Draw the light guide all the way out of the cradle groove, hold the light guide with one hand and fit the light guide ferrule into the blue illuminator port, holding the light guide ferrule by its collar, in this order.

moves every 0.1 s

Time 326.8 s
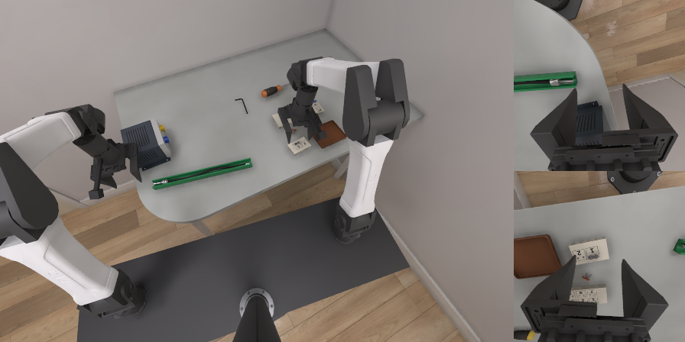C562 R535654361498600501405498469075 L393654318499600501404499472075

R500500500500500500460
R496500498498505500460
R488499494494512501460
R479496490492520502462
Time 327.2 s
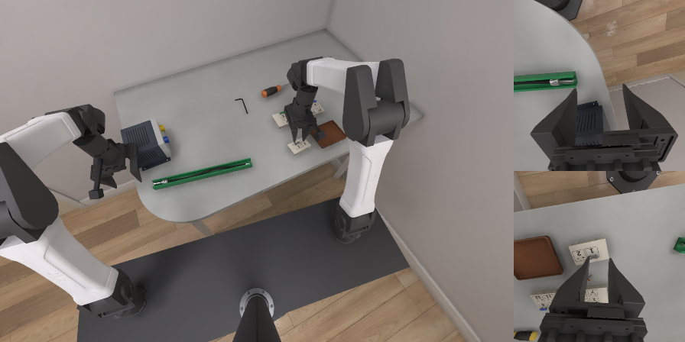C562 R535654361498600500404498473020 L393654318499600501404499472075

R471493489490526502500
R462491486489529503500
R454490483489530503500
R447489479488531503500
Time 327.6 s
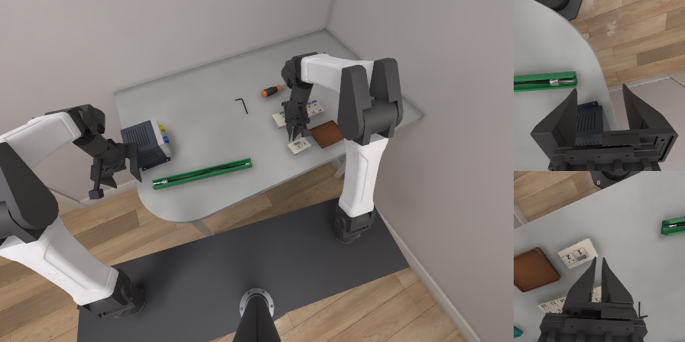C562 R526651359495600495400495495010 L393654318499600501404499472075

R441489477488532502500
R436490475488532502500
R432492475488533502500
R429493474488533501500
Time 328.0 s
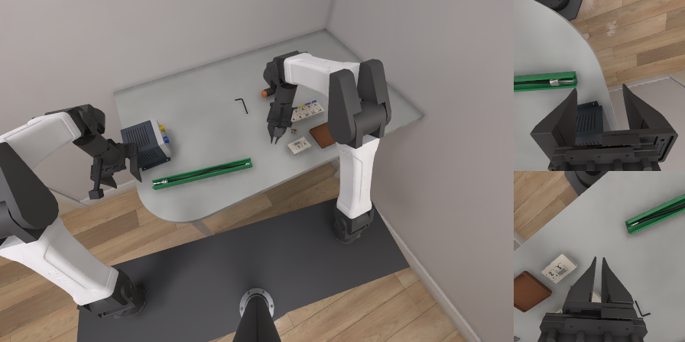C562 R509648353491599490402493520010 L393654318499600501404499472075

R427494475488534501500
R423497479490534503500
R419500484492535505500
R418503486493535506500
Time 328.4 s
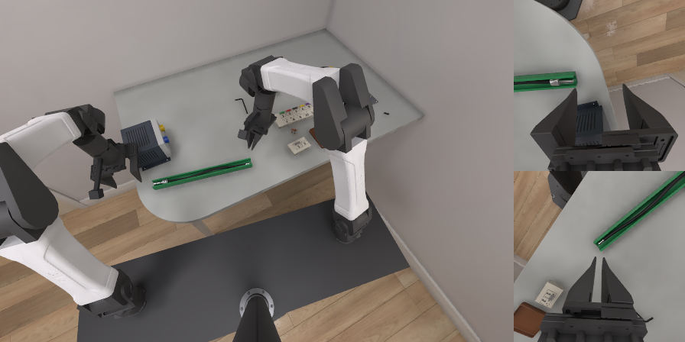C562 R489647346486598487411494544010 L393654318499600501404499472075

R418504488493535506500
R420507490493534506500
R424510490492534506500
R431516489491534504500
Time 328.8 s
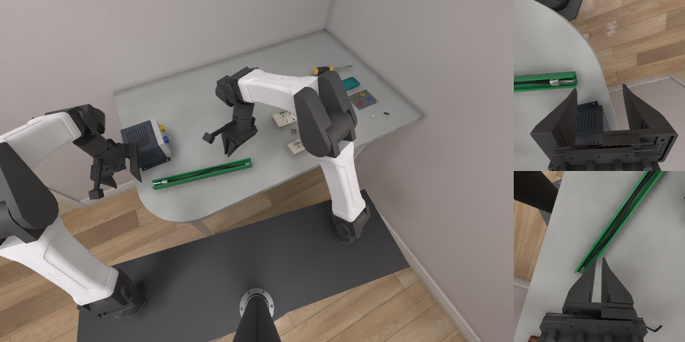C562 R469648340480597486426494567010 L393654318499600501404499472075

R440524487489534502500
R448529488490532502500
R455531491491529502500
R466531494493523502500
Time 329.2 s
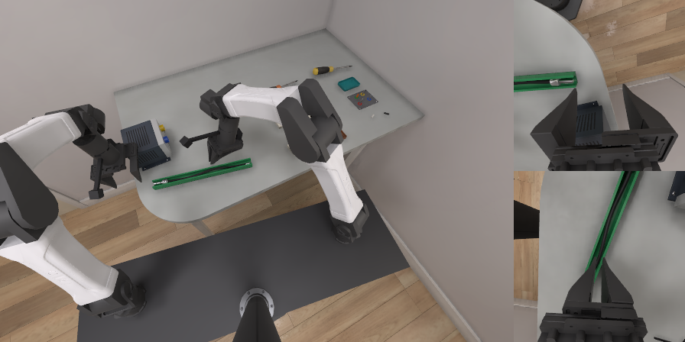C562 R455654336475596485445498583010 L393654318499600501404499472075

R478532496
R487528498
R493522499
R495516499
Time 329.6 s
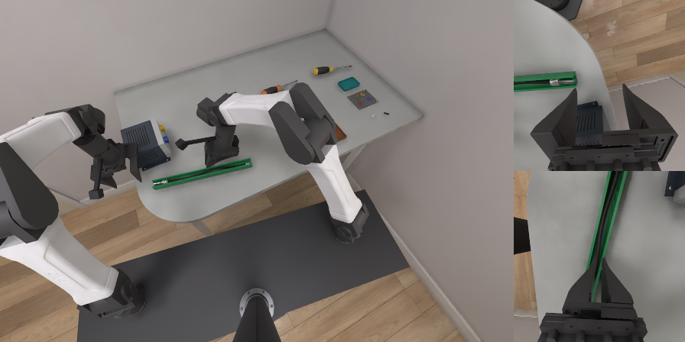C562 R451658336473595486453500588010 L393654318499600501404499472075

hold
hold
R499515495496501499500
R501518494495500499500
R502521493494500498500
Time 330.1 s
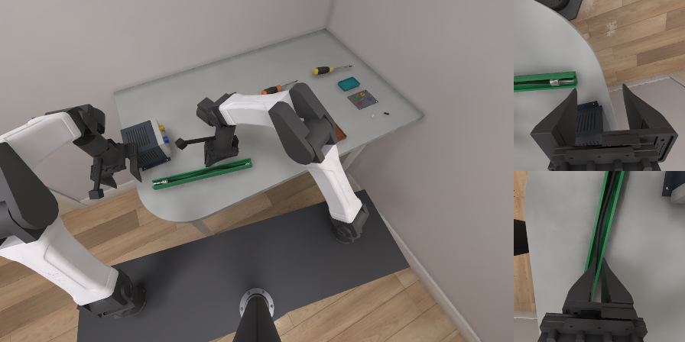C562 R451659336472595486454500589010 L393654318499600501404499472075

R503524493494500497500
R503522493
R502519494
hold
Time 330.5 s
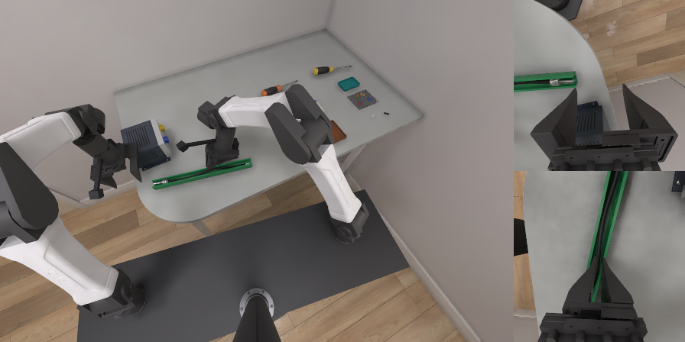C562 R451662336474595484454503589010 L393654318499600501404499472075

hold
R501512495
R500512494496500499500
R500514492495500499500
R501519491494500498500
R503524491493500497500
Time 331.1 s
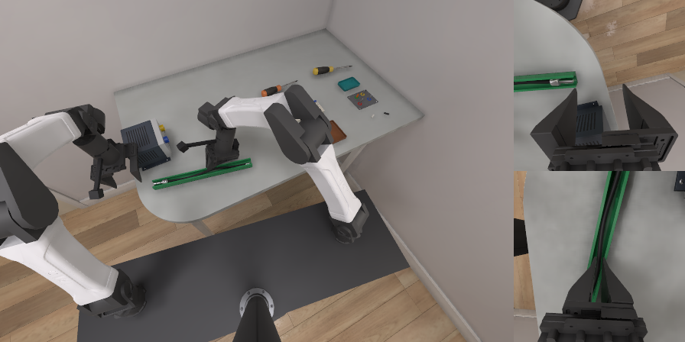C562 R451663335474595482454504589010 L393654318499600501404499472075

R505529491493500496500
R506530491493500496500
R505525492
R504522493495500497500
hold
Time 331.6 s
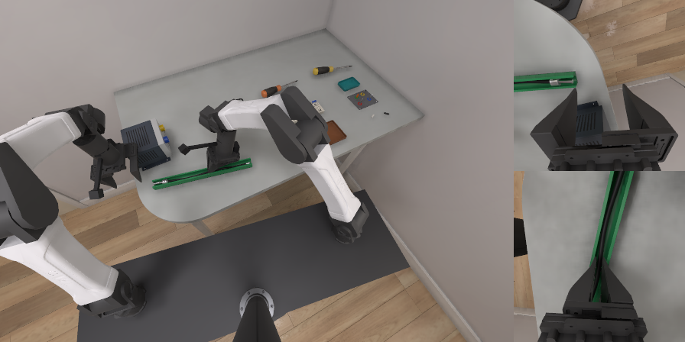C562 R452666334476595480454507588010 L393654318499600501404499472075

hold
R501521497497500498500
R499521500499500499500
hold
R498521500
hold
hold
R496516502500500501500
R494512504501500502500
R494513504
R495515503
R496520502500500501500
R497524501499500500500
R498525500
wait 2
R495516504500500501500
R493509506501500501500
hold
R493511505
R494517504500500500500
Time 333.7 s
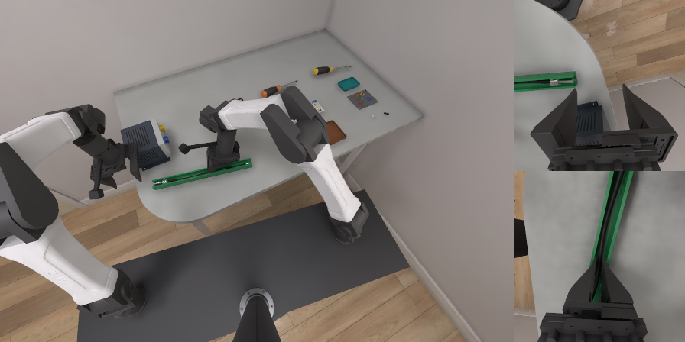C562 R452666334475595479454508589010 L393654318499600501404499472075

R496522503499500499500
R496524503
hold
hold
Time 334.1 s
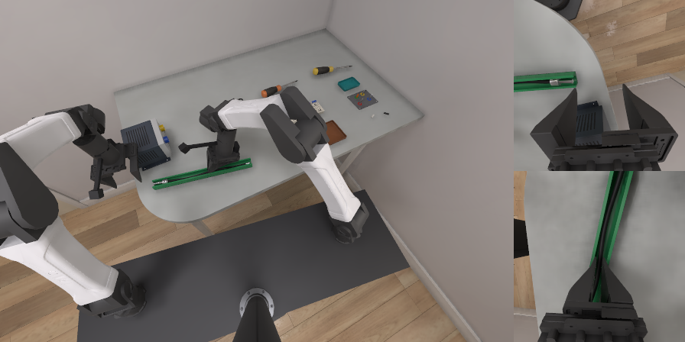C562 R452666334475594478454509588010 L393654318499600501404499472075

R497513503
R498504502501499500500
R494501501502499501500
R490501500502498501500
R486502498502497501500
R483503497503497502500
R483503497
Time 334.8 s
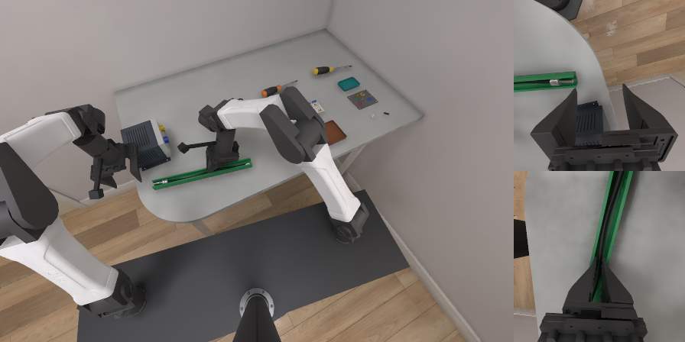C562 R450665334475594478453508588010 L393654318499600501404499472075

hold
R492507500501499500500
hold
hold
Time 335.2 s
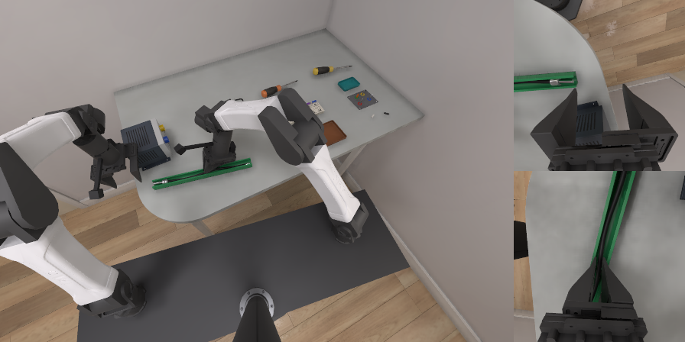C562 R448665333474594479452506587010 L393654318499600501404499472075

R494506503501500500500
R494506505
R494509505
R496514503500500499500
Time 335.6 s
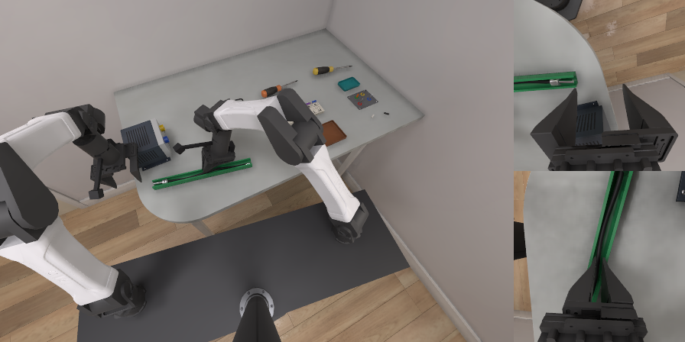C562 R448664334473594479452506588010 L393654318499600501404499472075

R499519501499500497500
R500523500
R500523500499500497500
R500523500499500497500
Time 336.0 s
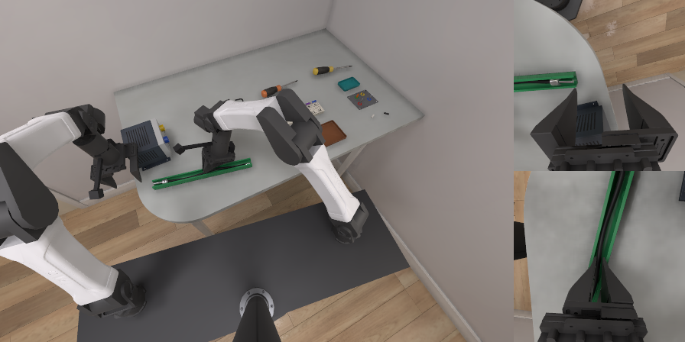C562 R448665333474594478452507587010 L393654318499600501404499472075

hold
R500520502
R500520502500500497497
hold
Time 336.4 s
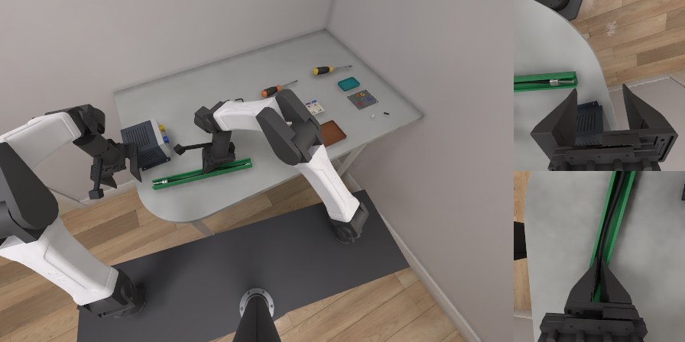C562 R448666333474594477452508587007 L393654318499600501404499472075

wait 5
R500513503501500498500
R503496499499499500500
R505476496498499504500
R502457498500498511500
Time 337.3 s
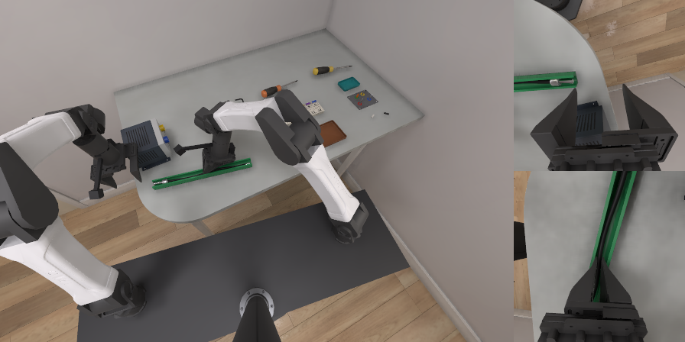C562 R448666333474594477452508587007 L393654318499600501404499472075

R498439500501498519500
R495422500502497527500
R491413500503496533500
R489414500503495536500
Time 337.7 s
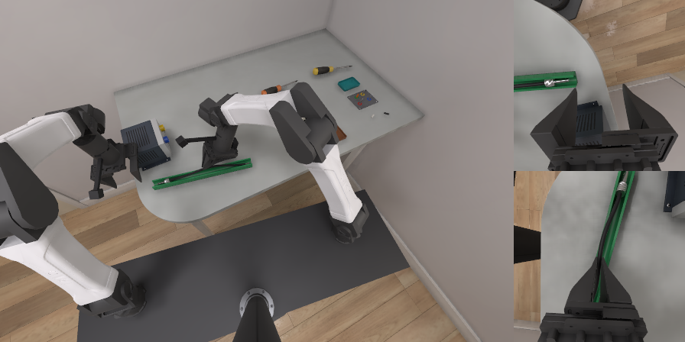C562 R449653333462590477451501587007 L393654318499600501404499472075

R490419499502494537500
R492431499502493537500
R493444500501493537500 L501499501501501501469
R495466505498496534500 L504492504506503505500
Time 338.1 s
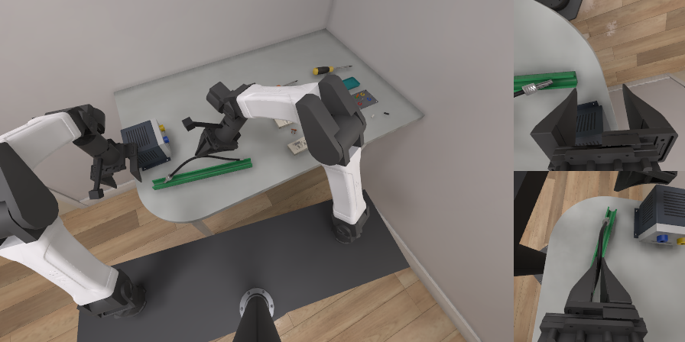C562 R449636334439576477451487586007 L393654318499600501404499472068

R494484513496498531500 L509484508511506511500
R494485524499498529500 L516476511517508516500
R493479536503499526500 L522468516523509520500
R497482543503499519500 L524463522526509522500
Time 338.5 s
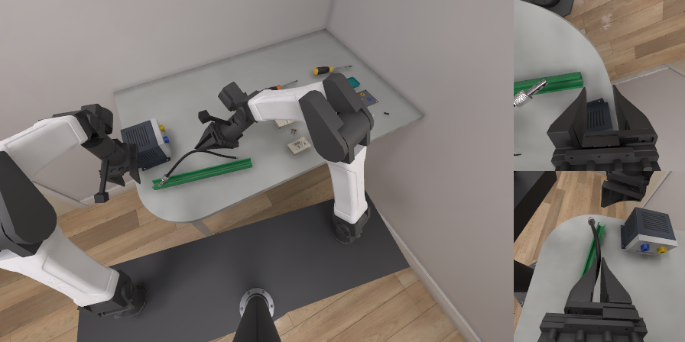C562 R449633338424560476455478586007 L398651318491599509402493480044

R504491547500499511500 L525463524527508522500
R509493554499498507500 L527465525526507522500
R513495557 L529466526526507522500
R518498556497497503500 L533467528526507522500
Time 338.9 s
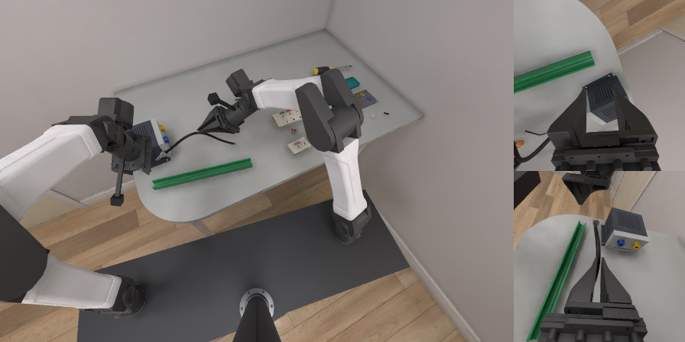C562 R450630355418553479459471587007 L408642323477592532403479490044

R520502552 L535470531526507521500
R519505543 L535479533523508522500
R517505534 L534489534520509523500
R514505525 L533494536520509524500
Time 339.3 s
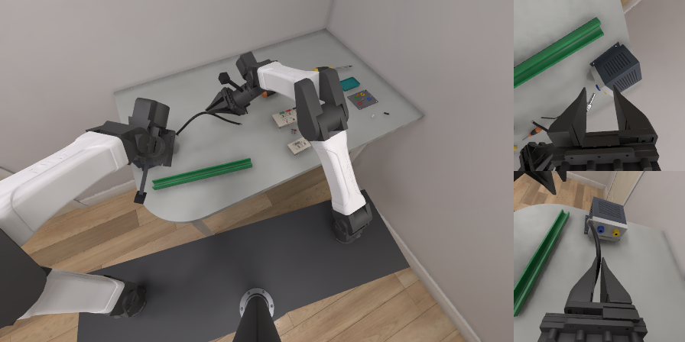C562 R454630373417552481460469586007 L422636331467578553407463497044

R511505518 L532499538520509524500
R508505510 L530506539520509524500
R507506504 L527507537521509524500
R505506499 L525506537523509523500
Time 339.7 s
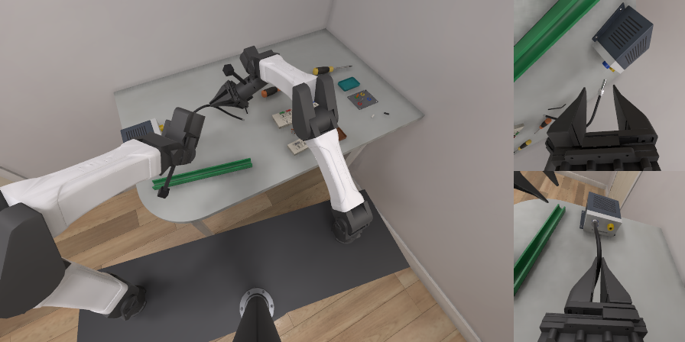C562 R456630380418553479459470586007 L433637340461561568415447499044

L523504535524510523500
L521503533524510522500
L518501529523510520500
R502502500 L512497523520507516500
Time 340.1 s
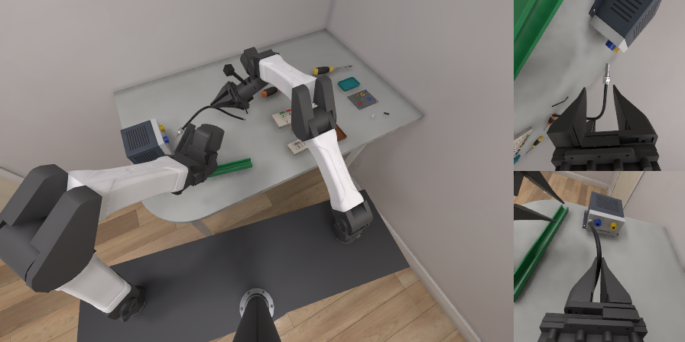C562 R457631379419554477457473586007 L440641347460541582427432498044

hold
hold
R501502501
hold
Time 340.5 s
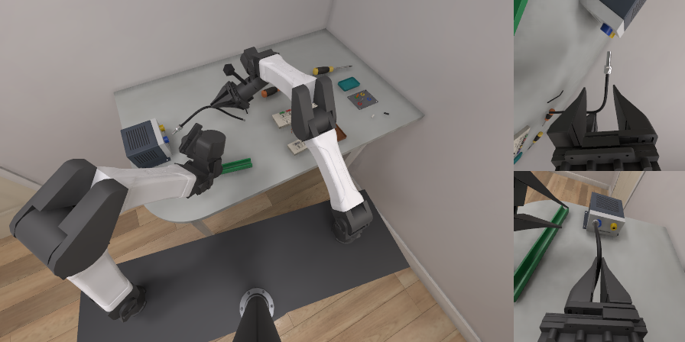C562 R457631379419554477457473586007 L441639352461528588432427492044

hold
hold
hold
hold
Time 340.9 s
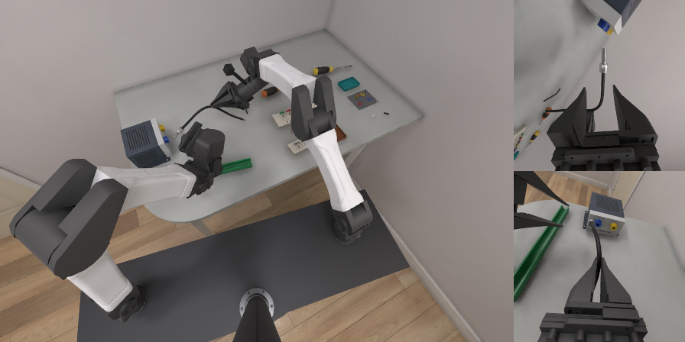C562 R457630379419554477457473586007 L442638352461526588432427491044

hold
hold
hold
hold
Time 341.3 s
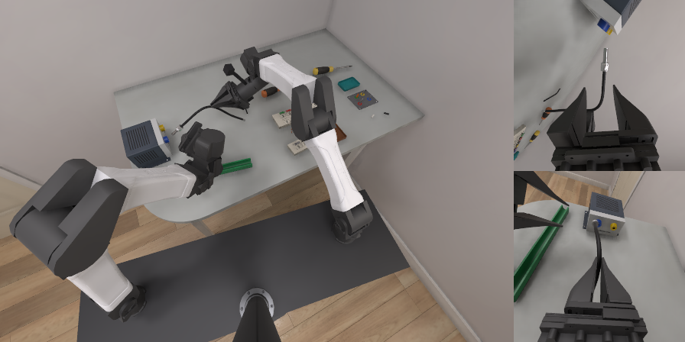C562 R457630379419554477457473586007 L442638352460526588432427491044

hold
hold
hold
hold
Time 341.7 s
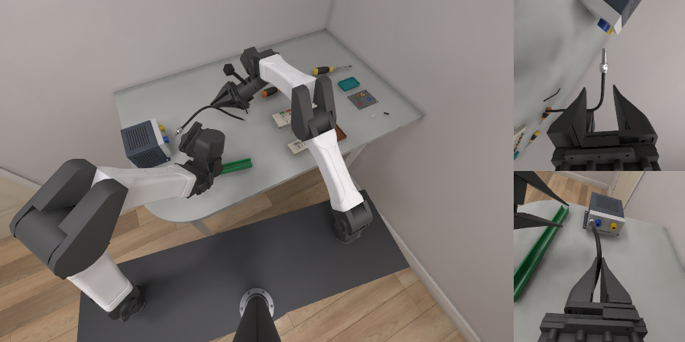C562 R457630379419554477457473586007 L442638352460526588432427491044

hold
hold
hold
hold
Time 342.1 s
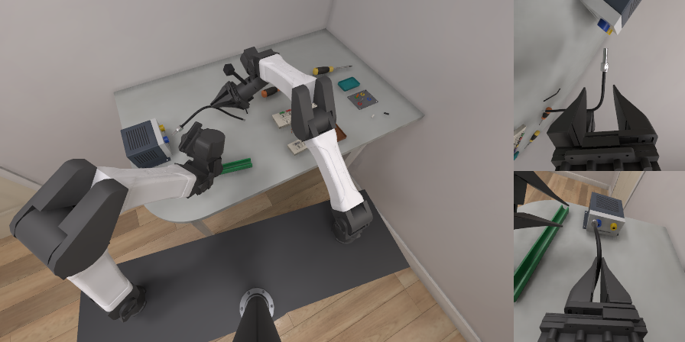C562 R457630379419554477457473586007 L442638352460526588432427491044

hold
L498498501501503501500
L495494506502507501500
L490502511499510502500
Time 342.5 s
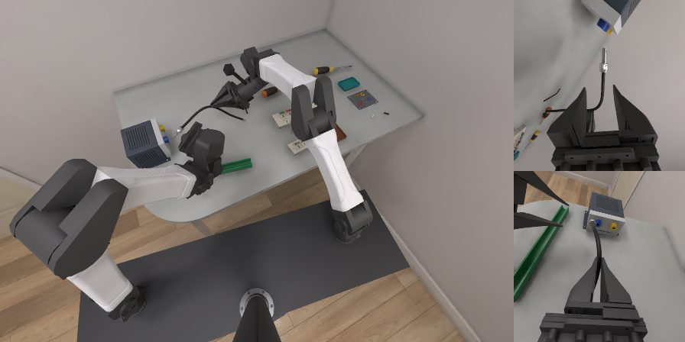C562 R457630379419554477457473586007 L441638352461526588432427491044

L487509517498512503500
L484505528499513502500
L484500537501513502500
L487502540501515502500
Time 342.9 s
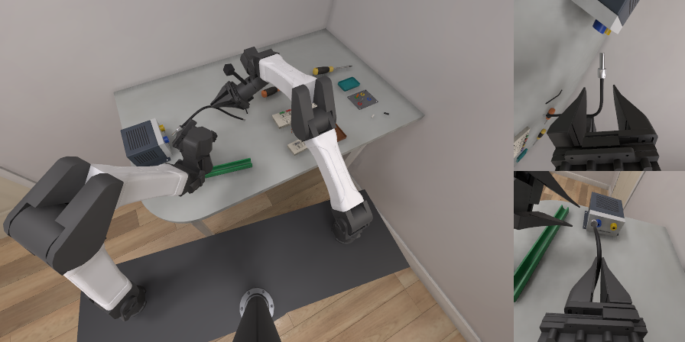C562 R457630379419554477457473586007 L435639357467526591433425497044

L490505540501515503500
L494505540501514503500
L497503537501513502500
L501502532
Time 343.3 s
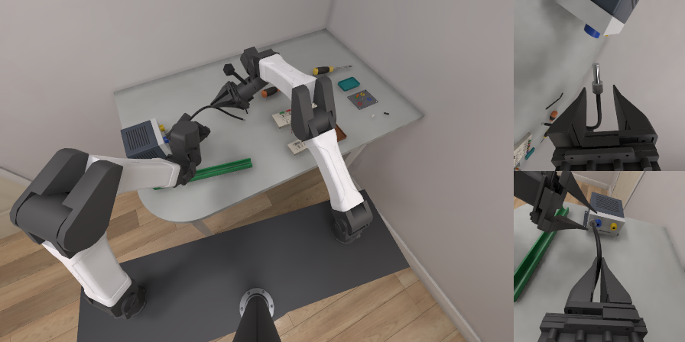C562 R457630379419554477457473586007 L430641366475527593435424504044

L502501526502508501500
L504501519
hold
hold
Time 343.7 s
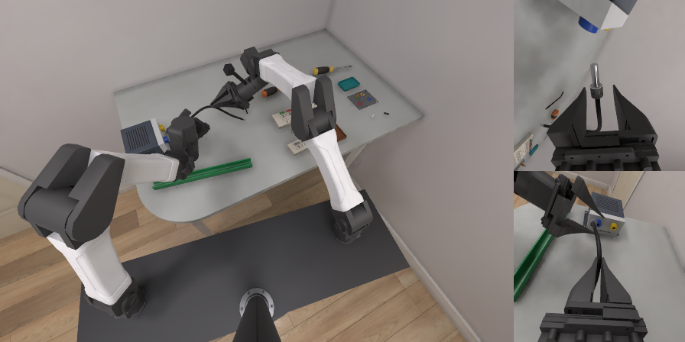C562 R457630379419554477457473586007 L430642371479527594436423507044

hold
hold
L501500509502502500460
L501500509502502500460
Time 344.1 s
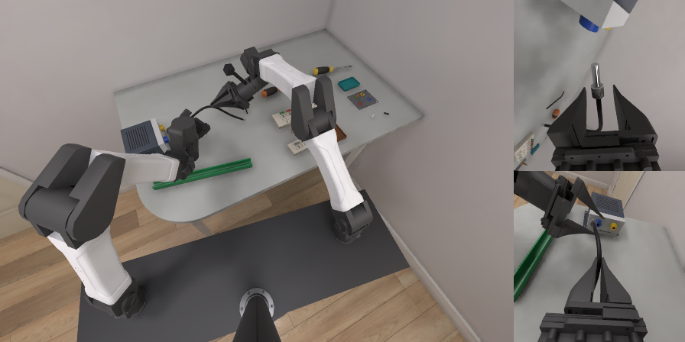C562 R457630379419554477457473586007 L430642371480527594436423508035

L501500508502502500465
hold
hold
hold
R500506502498499503500 L501502508500500507500
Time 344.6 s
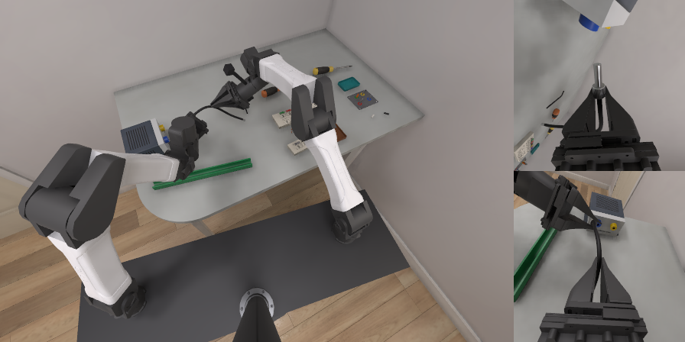C562 R457630379419554477457473586007 L431642371480526594436423508016

R500509504499499503500 L502503508499499513500
R499513506500499504500 L503507509498499518500
R499516509 L502511510498498522500
R498521511501499505500 L505514510497498523500
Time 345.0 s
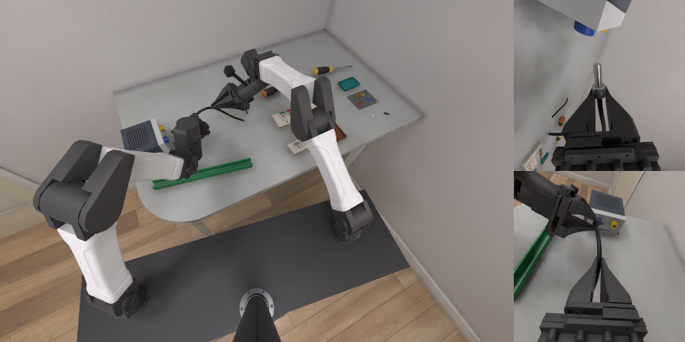C562 R457633380419554476457474587007 L430644372476526593447416510016

R498524512 L506516511497499524500
R497525512 L506516512498499524500
R495526510 L505516513499499524500
R491524508501498506500 L504516513499499524500
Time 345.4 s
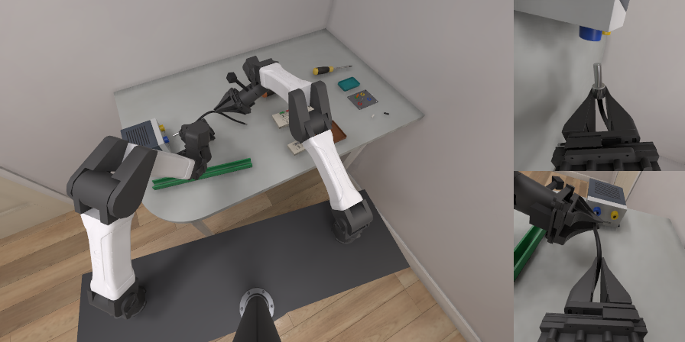C562 R458641383419554477458474587007 L431651375469526592465407514016

R488523505500498505500 L502515511499499524500
R485520502 L497512508499499522500
R483515499 L493507506500500519500
R483502495500498506500 L494497503501502513500
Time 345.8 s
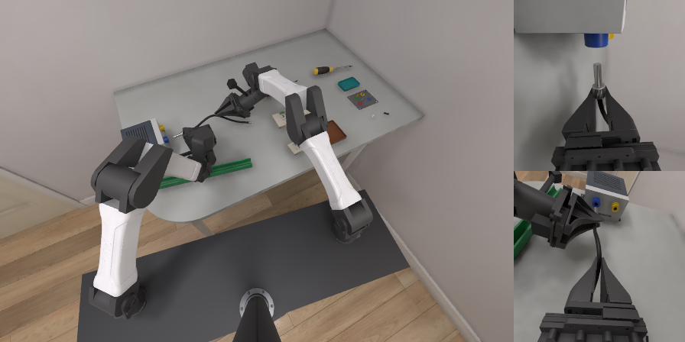C562 R456648384419553477458474587007 L429656376464523590483403518016

R483490494501498506500 L496487502503503508500
R485486493501498506500 L498485502
L501488501503503502500
hold
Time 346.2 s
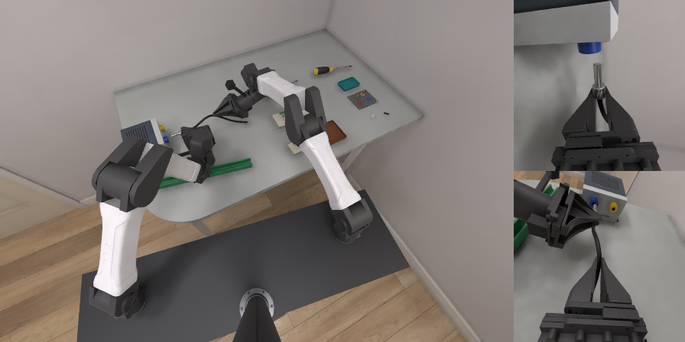C562 R454648385418553478459472587007 L428655376463521591488402517016

hold
hold
hold
hold
hold
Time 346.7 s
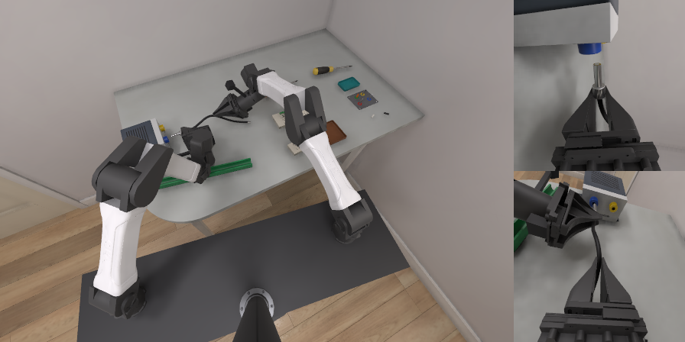C562 R454648385418552478459472587007 L427655376463521591488402517016

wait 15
R490486491 L503491502
R488489489 L501495500503501498500
R485492488499497504500 L498499498503500496500
R482492486 L496501497503499495500
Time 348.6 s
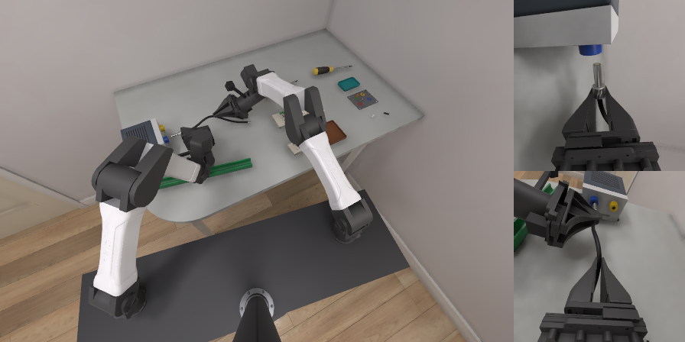C562 R454649384418552478459473587007 L427656376463521590487402517016

R480489485 L494501497
R481489486 L496500498
hold
hold
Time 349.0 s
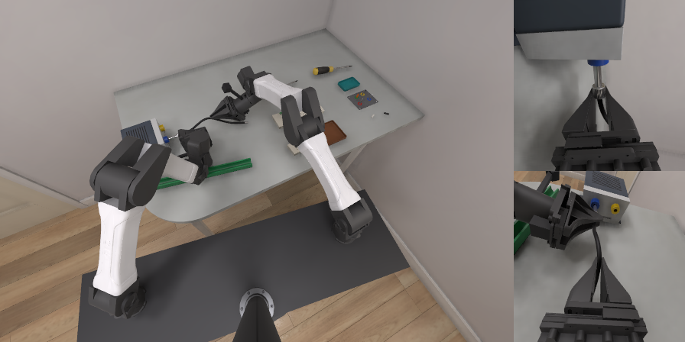C562 R451649383418552477459474587007 L424657375461522590485403517016

R490487492
hold
L504495501503501498500
R490487491 L500494497501499500500
R489487491 L494494494499496502500
L489493493500495502500
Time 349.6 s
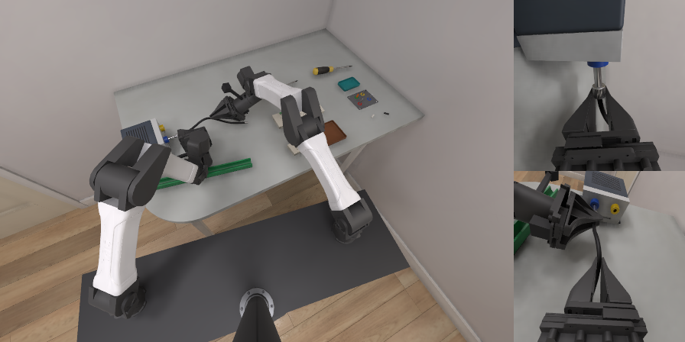C562 R451649383418552477459473587007 L424657375460522589485403517016

R488487490 L485493493501494502500
R488487490 L480493490500494503500
R488487489 L478494488
R488488489 L477494487
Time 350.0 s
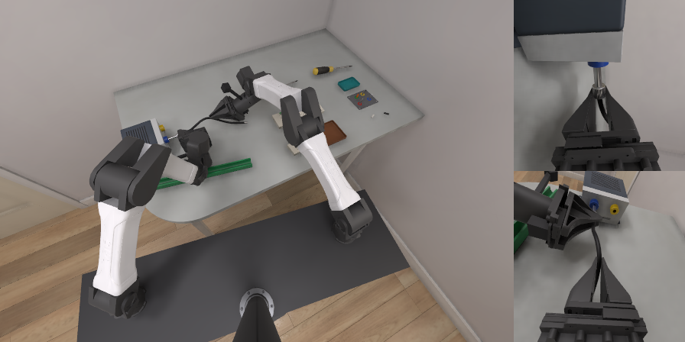C562 R451649383417552477459473587007 L423657374461521589486402517016

L477494488499494503500
hold
hold
hold
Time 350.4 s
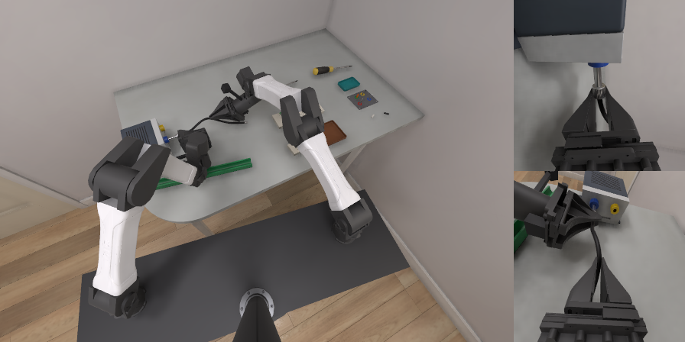C562 R450649383417552477459474587007 L423657374462521590486402517016

hold
L486498495499492503500
L494500501499493503500
L495492503501493503500
L492483504503493503500
L490482503504495502500
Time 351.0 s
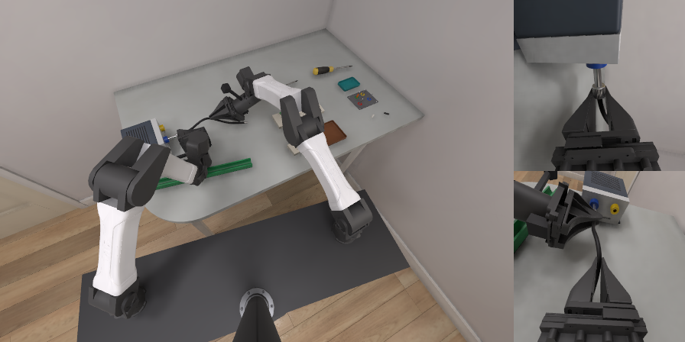C562 R450649383417552477459474587007 L423657374460521589486402517016

L488481501505495502500
hold
L490481501
hold
